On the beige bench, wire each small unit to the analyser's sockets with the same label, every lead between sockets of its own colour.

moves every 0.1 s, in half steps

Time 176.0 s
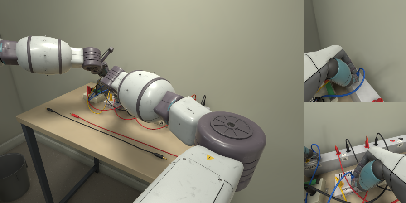C529 R469609443457580542578509562000t519546653i525570655m509555579e541557312 L448596483547576544571497429000t520449653i524425655m509445579e344549382

Rt502492500i498508499m500497510 Lt501513500i500497500m500500509
Rt502491501i498509500m500499510 Lt501514500i499495500m500501511
Rt502491501i498509501m500498505 Lt501514500i499495500m500500507
Rt500496500i499504500m500500503 Lt500506500i499496500m500501506
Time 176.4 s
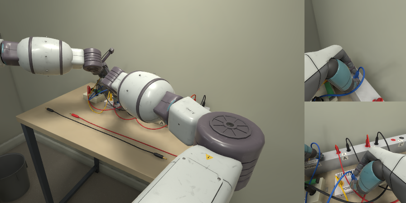C529 R469610444457580541577509562008t522537653i523579655m509553591e541557312 L449597484547576544570497429008t521462653i523422655m509446591e344549383

Rt500499500m500501502 Lt500501500m500499504
R502498499t500501500i500499500 L498500501
R507492495 L492494497
R513480490 L485482491
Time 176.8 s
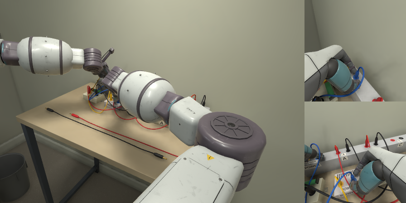C529 R469609443457580541578509562010t522537653i523579655m509554592e541557311 L449597483547576544570497429010t521464653i523421655m509445595e343549383

R520462480 L475466483
R527444471e527470471 L463450475m499500499
R536428462e533462461 L442436471m500500499
R542418456497500497500e536456454 L425428469499502503500i500501500m500501498
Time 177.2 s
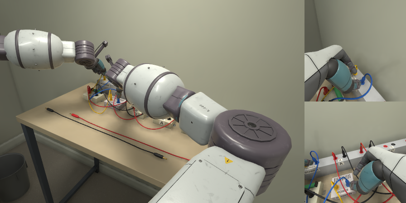C529 R475598438457580542578509562009t522537653i523579655m509554593e547551306 L441587479547576544570497429011t521463653i523419655m508445594e334545380

R546414441490496487500e530436454 L422428462497510519500
R543414424482492473500e521420454 L430436450495520535500
R545420413476490465500e516416456 L437454436493526544500i500501500e444454468
R545432404474490461500e513422455 L442470427492528547500e449458468
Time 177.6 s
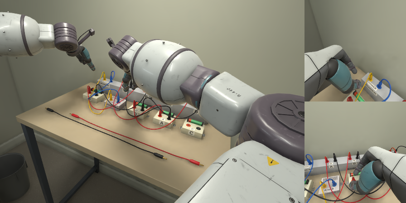C529 R485581423469590532576503565009t522537653i523579655m509554593e552537296 L425575468536586538561509421010t521463653i523421655m509446593e320537374

R550444400474490461500e513428451 L445482424493528549500e454464470
R549458398472490460500e512438451 L444496422492528552500e455476472
R551468401472490460500e509444455 L446504421492528552500e457496477
R547480403472490460500e508452457 L450514421492530552500e459510481
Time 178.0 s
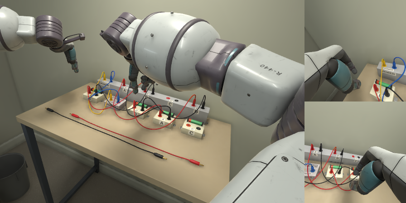C529 R495572403491598516572495570009t522537653i523579655m509554593e555524285 L414573454513594530541522412009t521463653i523421655m509446593e310532368

R547496408471490458500e506460463 L452524425492530552500
R543512414471490458500e504470470 L455532428492528552500
R542530421471490458500e503476477 L460542433492528552500
R538548427472490460500e499484487 L464552437490528552500
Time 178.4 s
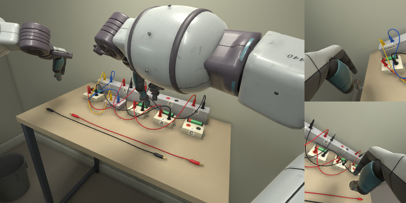C529 R507573381523597496563488577009t522537653i523579655m509554593e557517277 L401579436481594526509528405009t521463653i523421655m509446593e303532364

R532570438472490460500e496494502 L469564444490528552500
R527592447472490460500e491506519 L472574451491528550500e496526506
R520610461472490462500e486516539 L480584465494526546500e501542513
R512620473476492465500e479526553 L484592474492524543500e511536519
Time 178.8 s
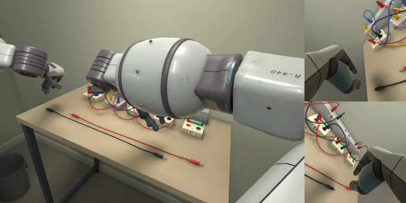C529 R515590369550585482553487584009t522537653i523579655m509554593e556518280 L394594426453584529480522405009t521463653i523421655m509446593e302537364

R506612484481494471500e477530558 L494584485493520534500e518520516
R503594492487494480500e479530551 L499570492495514524500e517514514
R501566497493496488500 L500552496499508513500e514514511
R499544498 L500538496e512510508
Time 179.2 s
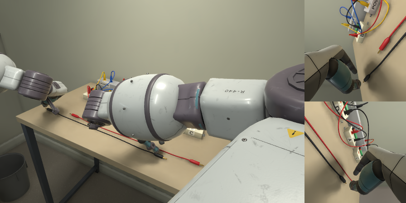C529 R516609366563573476547488587009t522537653i523579655m509554593e552524290 L393609424441574532466513407009t521463653i523421655m509446593e305541367

R498520501 L500518500e503506503
L500506500
L500500500498500501500
hold
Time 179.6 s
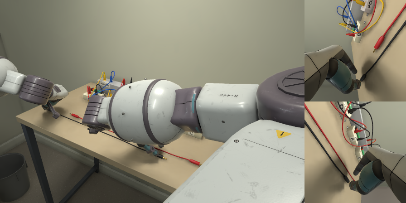C529 R516612366564573476547488587009t522537653i523579655m509554593e552526291 L393611424441574532466513407009t521463653i523421655m509446593e306542368

L500500500500500500500
R500502500499500498500 L500502500
R500510500497500493500 L500512500502500505500
R498522501494500487500 L502522499506500513500
